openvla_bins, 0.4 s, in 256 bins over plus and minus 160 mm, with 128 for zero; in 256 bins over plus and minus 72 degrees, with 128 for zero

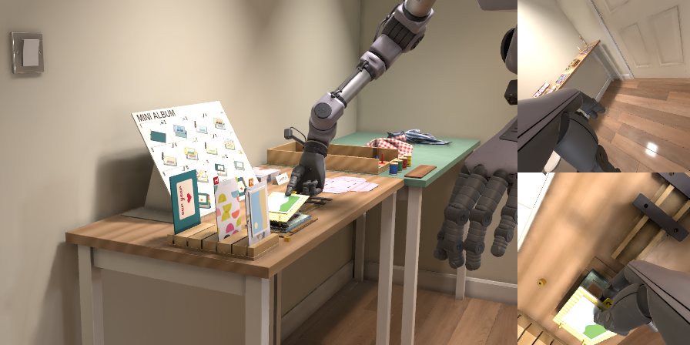R 76 57 1685, -46 46 -76, 9 87 47, 0, tips 15 40 124, 21 55 125, 5 55 125, -12 43 55, -28 40 51. L 239 72 691, -1 98 19, 88 -8 47, 96, tips 15 12 123, 26 -105 124, 5 -106 125, -16 -106 122, -40 -102 103. Base. Camera 439, 1 -98 -19

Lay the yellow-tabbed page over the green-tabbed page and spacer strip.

128 135 129 128 128 127 1 127 123 130 128 130 129 128 130 129 128 128 128 128 128 128 128 128 128 128 128 128 255 128 128 128 128 128 128 128 128 128 128 128 128 128 128 128 128 128 128
